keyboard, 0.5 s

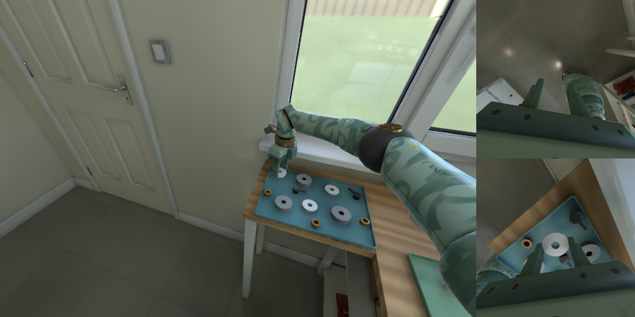R 157 480 560, 1 100 -2, 69 0 72, 47. L -495 325 34, -1 100 0, 91 1 40, 46. Base. Head -24 37. Camera 551, 0 60 80, 100 0 0

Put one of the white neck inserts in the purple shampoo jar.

R> d44 r91 s5 k5 l5 x10
